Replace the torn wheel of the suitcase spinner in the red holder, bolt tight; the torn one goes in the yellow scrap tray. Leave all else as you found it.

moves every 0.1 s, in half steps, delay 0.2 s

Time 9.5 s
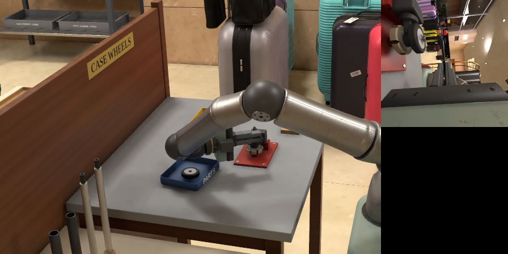C524 R539694656598500518500400499004e536643595

hold
R502500501499500504500
R504502501496500520500
R506504502493500536500
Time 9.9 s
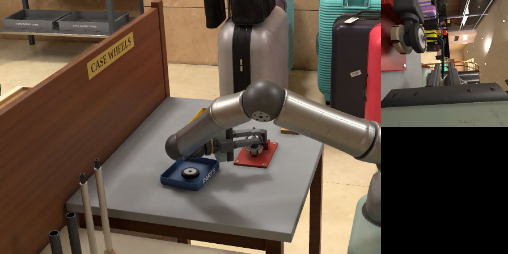C524 R539695656598500518500400500016e536643595

R506504500492500544500
R504504499492500544500e544438501
R504504501491500541500
R502504501492500539500
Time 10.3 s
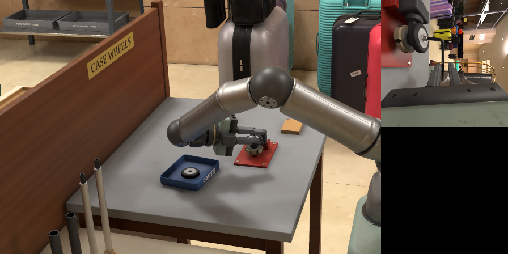C524 R540696656596523518523403504016e542633596

R502502501496500526500
R500500500499500510484
hold
hold
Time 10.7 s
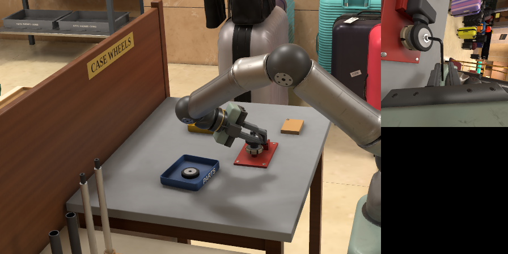C524 R541696656586549516548413509016e551622597

hold
R500502500498498499500
R508500502497486501500
R513500506497472501500
R517500507498464499500e532472472
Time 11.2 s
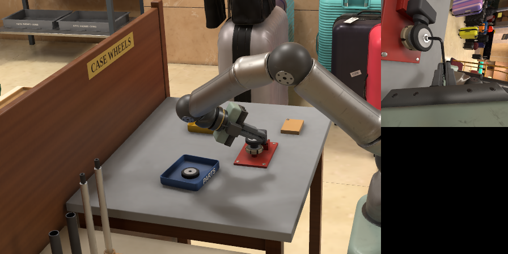C524 R541696656585549517549413509004e551622597

R518500508499464497500
R518502510499464497500
R520502510498464499500
R517502512498466499500
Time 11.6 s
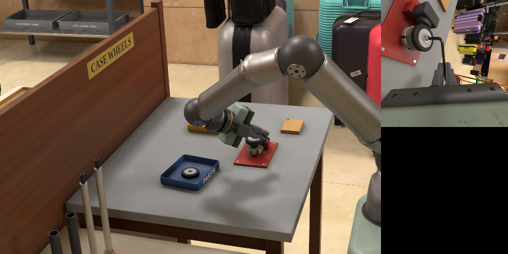C524 R544696658579550536546413520004e558616592

R517502514497466497500
R517500514497466497500
R515502513498468499500
R510502507499480497500
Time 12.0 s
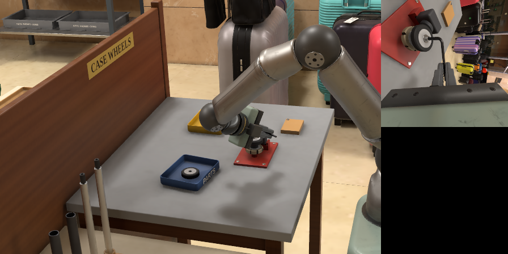C524 R547696661566550556539413531004e567609590

hold
hold
R503502499498502499512
hold
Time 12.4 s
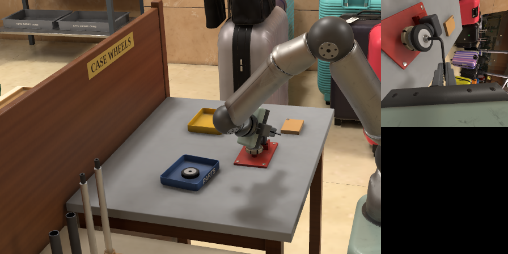C524 R549696663557550566533413536004e573606589

R502500501499500497500
hold
R500500500501500496500
R499500497512504487500
